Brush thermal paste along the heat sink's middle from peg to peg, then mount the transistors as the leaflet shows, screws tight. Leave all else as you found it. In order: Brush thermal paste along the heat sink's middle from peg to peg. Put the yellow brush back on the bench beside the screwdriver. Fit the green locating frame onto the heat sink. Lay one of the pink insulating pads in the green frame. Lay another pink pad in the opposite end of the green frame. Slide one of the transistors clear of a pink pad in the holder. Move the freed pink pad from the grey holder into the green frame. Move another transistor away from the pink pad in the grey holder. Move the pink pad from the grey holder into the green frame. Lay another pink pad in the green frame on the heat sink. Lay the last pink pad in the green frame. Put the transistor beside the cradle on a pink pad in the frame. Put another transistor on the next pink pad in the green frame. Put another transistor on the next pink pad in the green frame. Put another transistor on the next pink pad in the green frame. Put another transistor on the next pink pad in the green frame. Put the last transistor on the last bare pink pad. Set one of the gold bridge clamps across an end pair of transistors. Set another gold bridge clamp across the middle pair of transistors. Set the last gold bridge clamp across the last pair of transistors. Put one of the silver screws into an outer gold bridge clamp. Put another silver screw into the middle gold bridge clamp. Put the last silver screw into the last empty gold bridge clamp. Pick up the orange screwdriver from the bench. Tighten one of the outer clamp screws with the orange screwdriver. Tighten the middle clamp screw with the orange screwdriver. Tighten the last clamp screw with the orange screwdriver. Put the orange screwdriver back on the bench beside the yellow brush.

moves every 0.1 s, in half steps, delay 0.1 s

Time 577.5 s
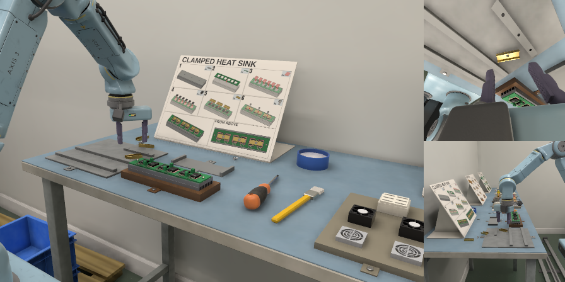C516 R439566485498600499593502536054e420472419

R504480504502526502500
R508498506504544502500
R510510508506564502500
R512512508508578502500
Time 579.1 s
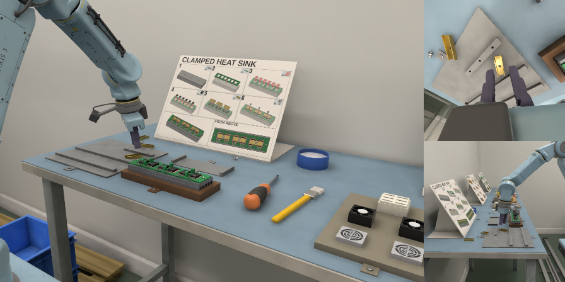C516 R447570490510599511537506407024e412472425

hold
hold
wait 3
R500508502500500504500
R502514502500498510500
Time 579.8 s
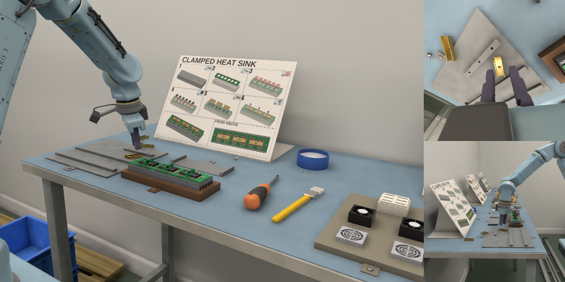C516 R447571490510599511537507407024e413473426

R504522504500498518500
R504526504502498522500
R504524504500498516500
R502518502
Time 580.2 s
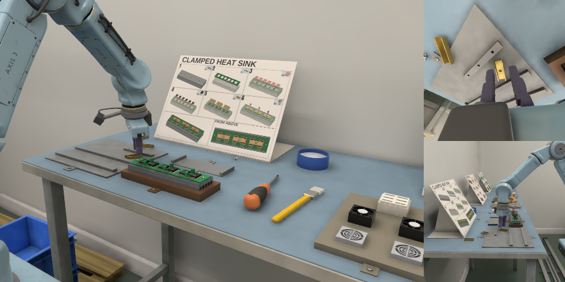C516 R448576491497599511537512408024e420476428

R498512502500500502500
R500508500
R500504500
hold
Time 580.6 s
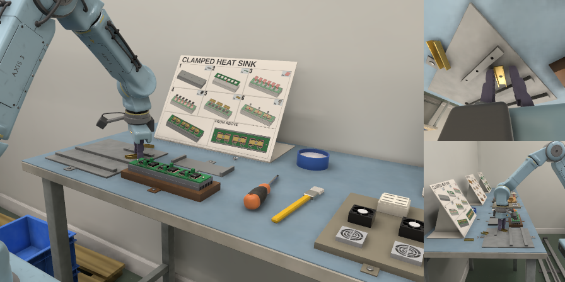C516 R448578491495599511537512408024e421476429

hold
R500500500500500500488
hold
hold
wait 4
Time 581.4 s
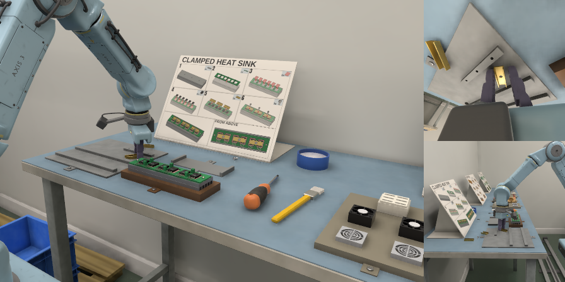C516 R448578491495599511537512408017e421476429

hold
hold
R500500500500500500495
R500500500500500500504
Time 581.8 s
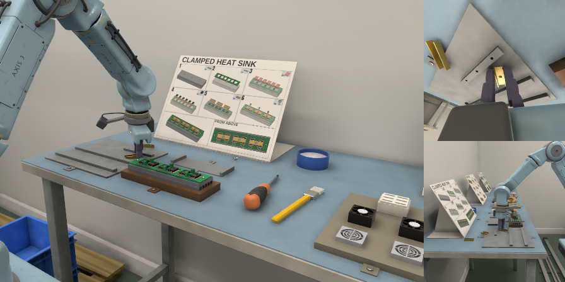C516 R448578491495599511537512408016e421476429

hold
hold
R500488500
R500474498
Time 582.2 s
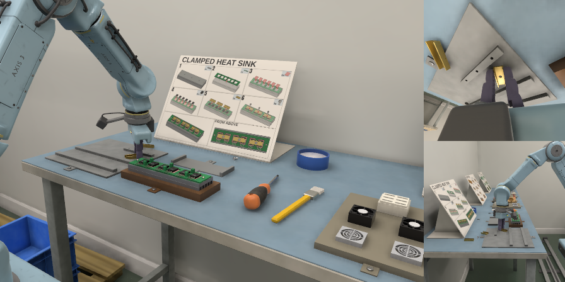C516 R448577491495599511537512408016e420476429

R502456492500504500500
R508450486500510500500
R517456468498524500500
R527474446494542500500
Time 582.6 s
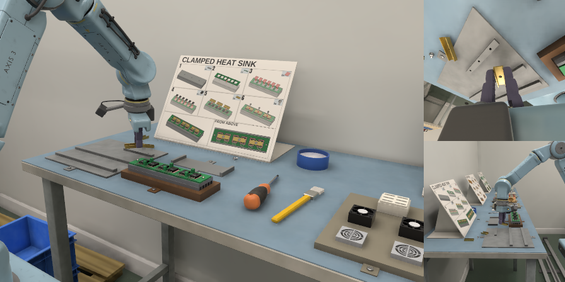C516 R450568488496599511528511405016e417472423

R539482421492562500500
R548482405490576500500
R550480399490578502500
R546484407490574502500
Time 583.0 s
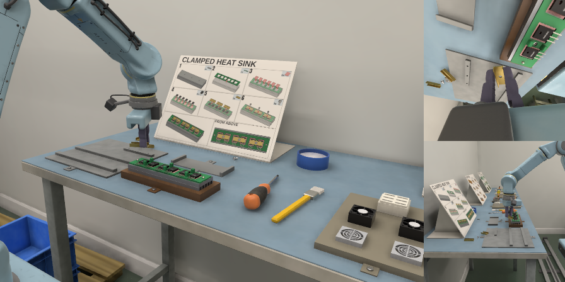C516 R459564468500600505476505403016e413468414

R537490423492562502500
R525500444494544502500
R515512470496524502500
R506520488498510502500
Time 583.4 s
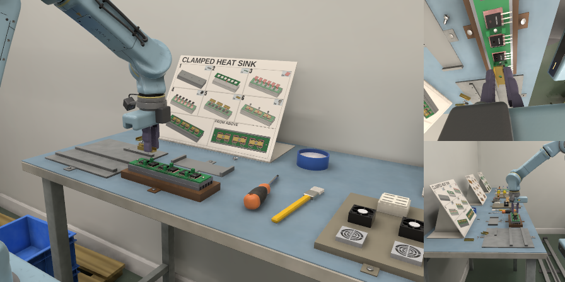C516 R465563456500600500444500417015e413467411

R502518498
R500512500
hold
hold
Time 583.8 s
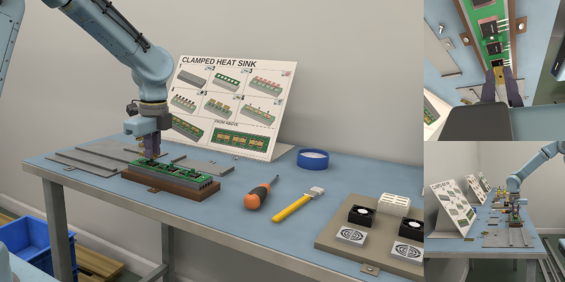C516 R465566455499600500444499417016e414468412

R500500500
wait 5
R500502500504500496500
R500504502506500494500
R500504500508500494500
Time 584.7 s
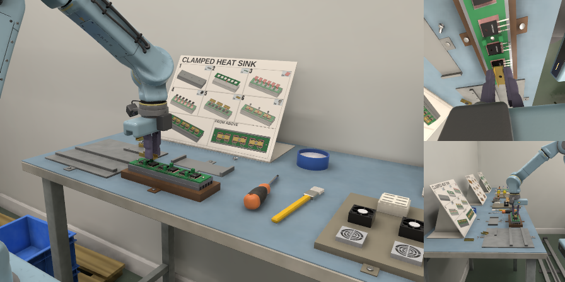C516 R465567455501600502444502417015e414467411

R500506500508500494500
R500506500506500496500
R498508500
R500508500
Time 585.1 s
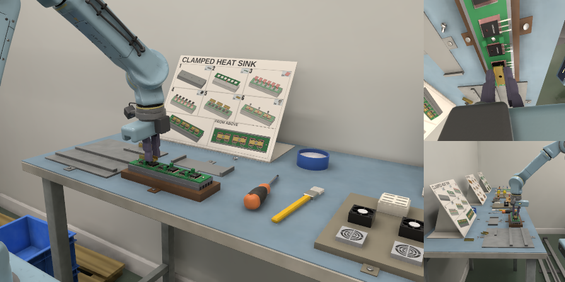C516 R465568455505600506444508418016e413467410

R500508500
R500506500
R500504500
hold
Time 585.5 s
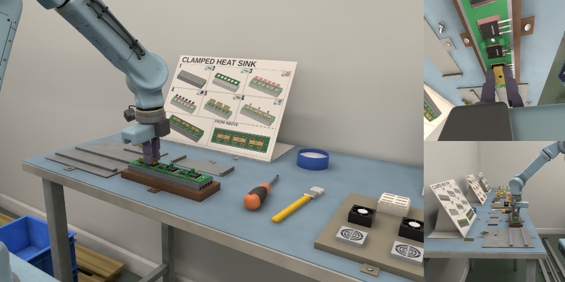C516 R465569455505600507444508418016e414467411

hold
R500502500500500500510
R500502500500500500504
hold
hold
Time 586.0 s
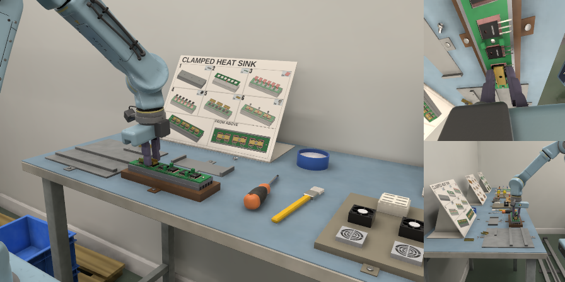C516 R465570455504600507444508418020e414467411

hold
hold
R500490500
R500480502
R500462504500498500500
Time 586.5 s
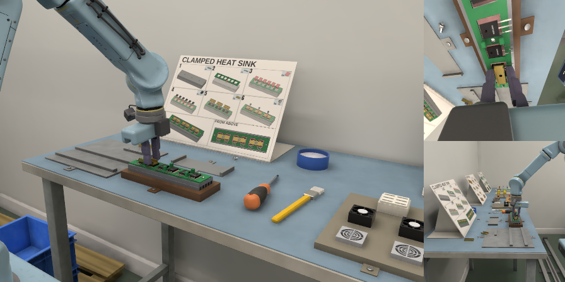C516 R465568456505600506444508418020e413467410

R500450506502494500535
R494458516502482500500
R489476532502466502500
R483492550502444502500
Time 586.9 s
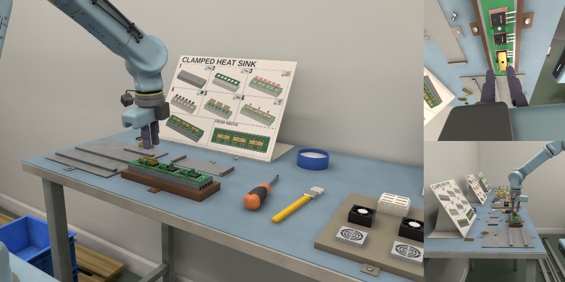C516 R464559460503600508456509411020e411466408

R477498564502426504500
R473500576502416504500
R473502576502414506500e533518535
R471500576502412506500
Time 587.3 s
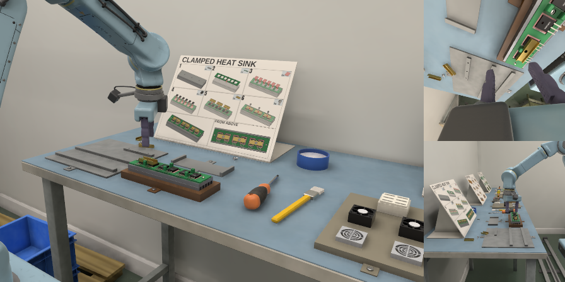C516 R459559475494599509514510402055e417469414

R473500576502412506500
R471500576500410506500
R473502574498412506500
R473502574498412506500
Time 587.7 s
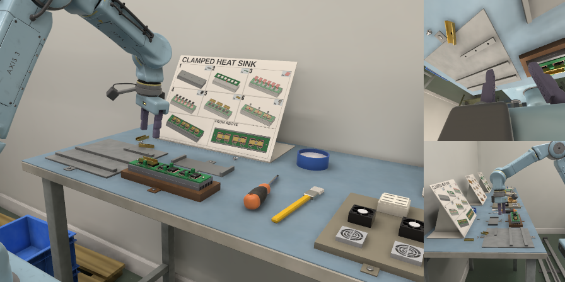C516 R453559491485599501572512432055e424475425

R473502574496412504500
R475500572496414504500
R475504570496416504500
R479516558496430502500
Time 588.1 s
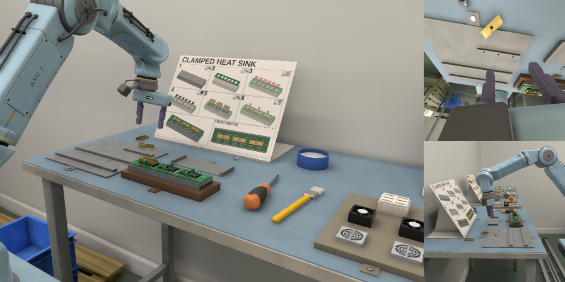C516 R448559507485598488598514489055e429486439

R485528546496446502500
R492540528498466500500
R496546514500484500500
R498538504
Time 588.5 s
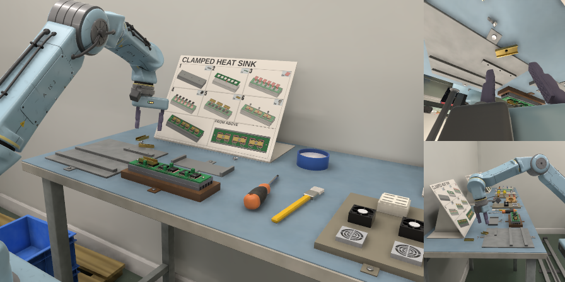C516 R446567514488598482597515518055e430494448

R502526502500500500500
R500510500
R500502500
hold
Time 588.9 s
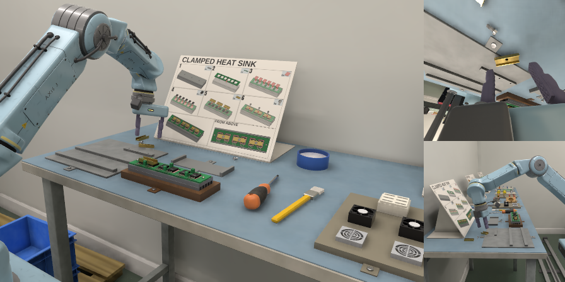C516 R446571514488598482597515518055e431495449

hold
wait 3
R500506498
R498514498
R498520498
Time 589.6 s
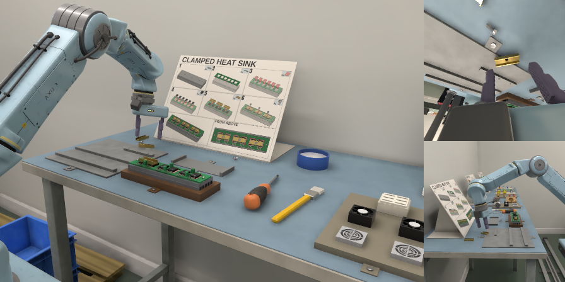C516 R446572514488598482597515518055e431495449

R496524498
R498522496
R498518496
R500512498
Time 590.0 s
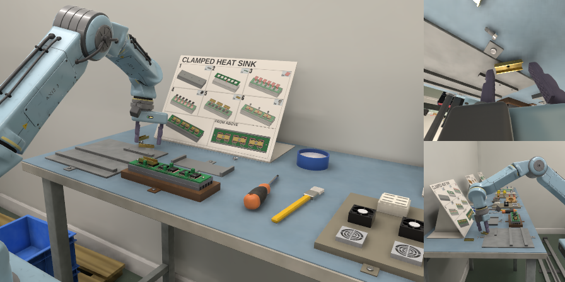C516 R445576513488598482597515518055e431496449

R500508500
R500504500
hold
hold
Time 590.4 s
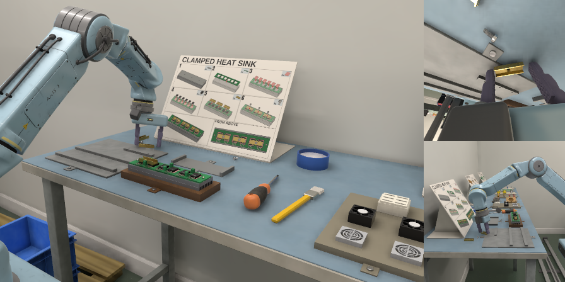C516 R445578513488598482597515518055e431496449

R500500500500500502488
hold
hold
hold
R500500500500500500494
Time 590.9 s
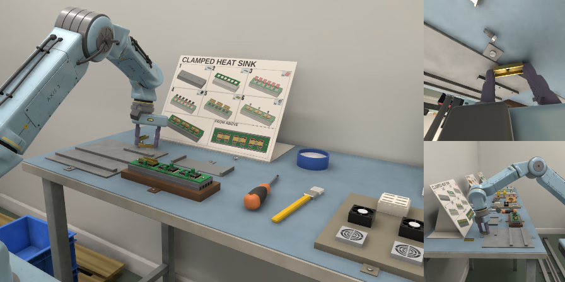C516 R445578513487598482597516518046e432496449

hold
hold
hold
R500486500
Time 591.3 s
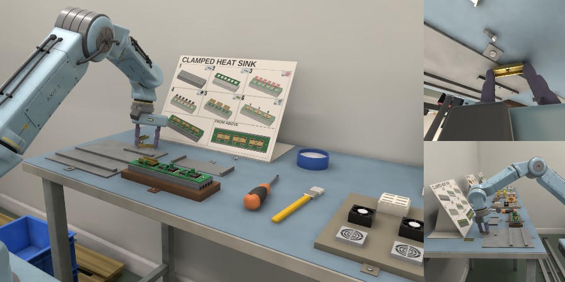C516 R445578513487598482597516518046e432496449

R502470500
R504454496502502498500
R508450490502504498500
R515460466502512498500
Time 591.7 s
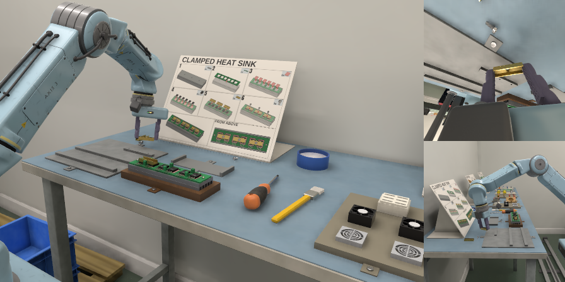C516 R446569512488598483598515516046e430493446

R525480442504522498500
R533488415506530496500
R540490399508536492500
R544490391508540492500
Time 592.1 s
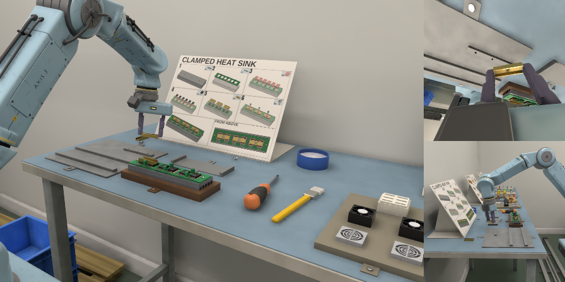C516 R452566495489599490599511496046e429481431

R544488389506540492500
R544490387504540490500
R544488387504540490500
R544490393504538490500
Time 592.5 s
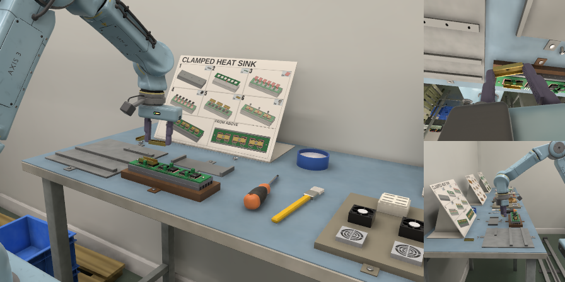C516 R462563470494600497594505466046e424471414

R542492399502536490500
R531496417502530492500
R523502440500522494500
R515512466500512498500
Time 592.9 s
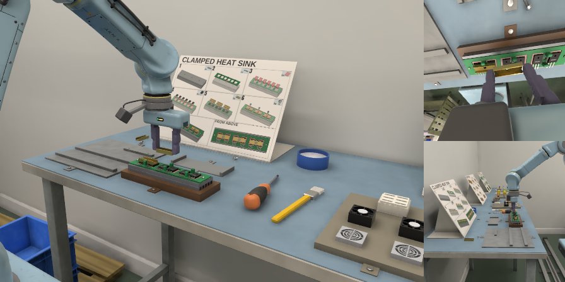C516 R468563452500600500584500445046e419467404

R506520488500504500500
R502520496
R500512500
R500506500500500498500
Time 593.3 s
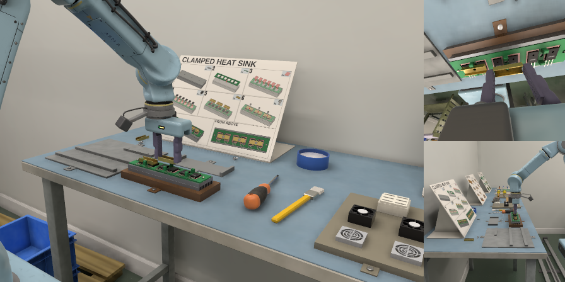C516 R469566450499600500583500444046e421467405

hold
R500500500
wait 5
R500502500
R500504500500502500500
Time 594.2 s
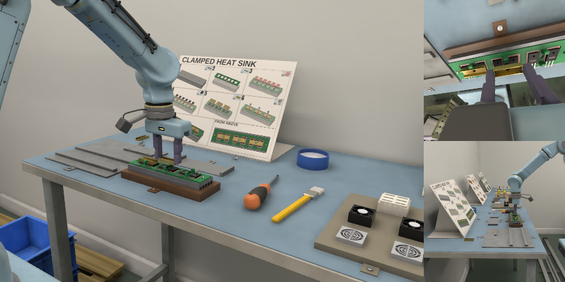C516 R469567450500600500583500444046e421467405

R500506502
R500506502
R500506500
R500508500
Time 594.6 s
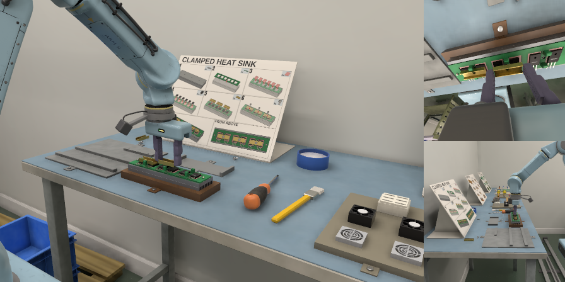C516 R469568450500600500582500443046e421467405

R500508500
R500508500
R500506500
hold
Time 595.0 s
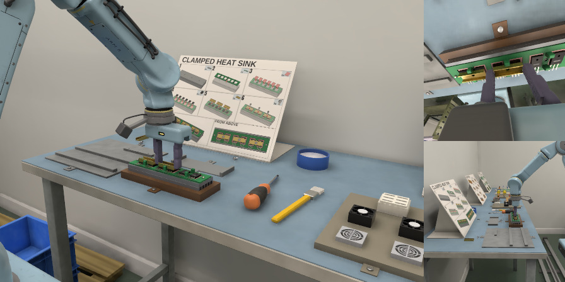C516 R469570450500600500582500443046e422468406

R500502500
hold
hold
R500502500500500500510
R500502500500500500504
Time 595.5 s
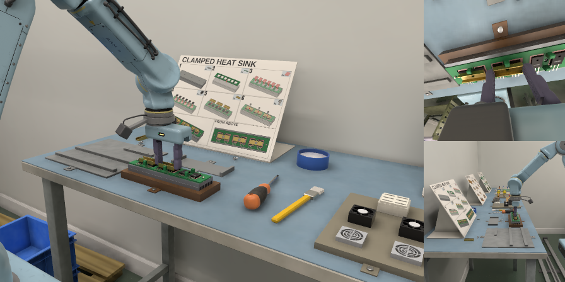C516 R469570450500600500582500443046e422468406

hold
hold
hold
hold
R500490502
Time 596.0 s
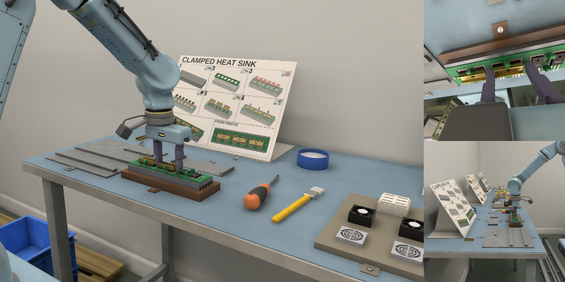C516 R469570450500600500582500443050e422468406

R498480502
R496468504500502500500
R496464510500506500505
R494478528500514500500
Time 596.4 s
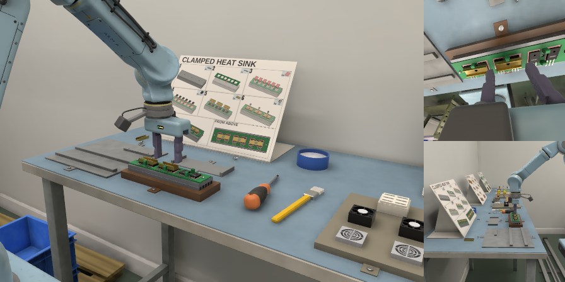C516 R469564451501600500581499441052e419467405

R487494550500524502500
R481504576500536502500
R474508594500546502500
R470510608500552500500
